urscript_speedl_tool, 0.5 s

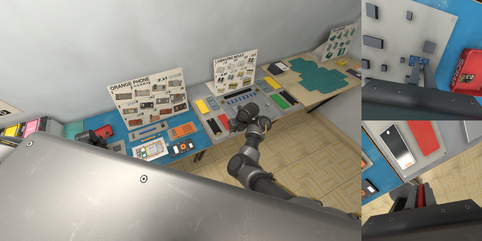R 328 701 344, 0 100 0, 99 0 11, 16. L -510 825 262, 0 100 0, -41 -1 91, 12. Base. Camera 841, 0 86 51, 100 0 0

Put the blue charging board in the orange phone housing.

speedl(in_tool([0.000, 0.000, 0.000, 0.00, 0.00, 0.00]), a=5) # right
rq_move(254) # right
speedl(in_tool([0.000, 0.000, 0.000, 0.00, 0.00, 0.00]), a=5) # left
rq_move(240) # left
set_base([0.000, 0.000, 0.000])
